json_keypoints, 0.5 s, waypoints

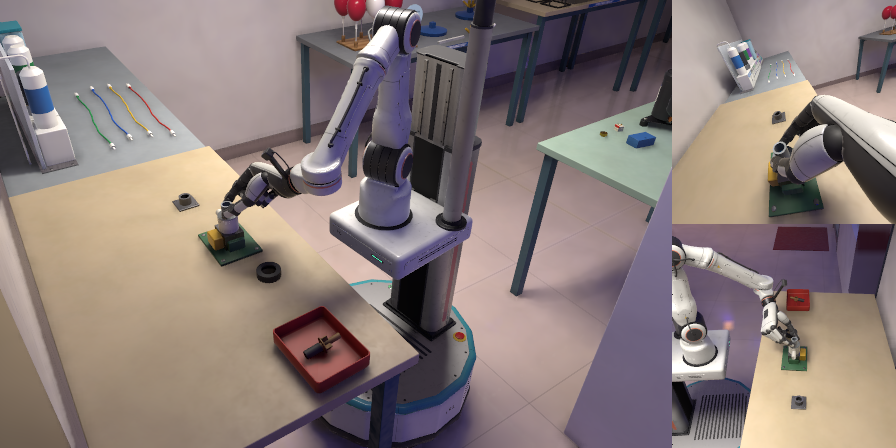R 510 -103 111, 67 -36 -64, -47 -88 0, 11, tips 23 43 176, 22 86 178, 9 64 89, -14 61 79, -31 60 72. Base. Camera 1058 938 866, -54 -62 -57, -76 65 1
{"arm": {"points": [429.5, -58.9, 188.5, 517.6, -89.0, 111.2, 503.1, -116.0, 111.3], "thumb": [22.6, 42.8, 176.4], "index": [22.1, 85.5, 177.9], "middle": [8.9, 64.1, 89.1], "ring": [-14.2, 61.4, 79.0], "little": [-31.2, 59.7, 71.9]}, "base": [0.0, 0.0, 0.000]}

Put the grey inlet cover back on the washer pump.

{"arm": {"points": [426.5, -62.3, 186.5, 517.1, -85.8, 109.3, 501.5, -118.6, 109.4], "thumb": [22.4, 39.3, 176.7], "index": [21.4, 89.7, 178.1], "middle": [8.8, 64.1, 89.0], "ring": [-14.4, 61.9, 78.7], "little": [-30.5, 59.6, 71.9]}, "base": [0.0, 0.1, 0.000]}
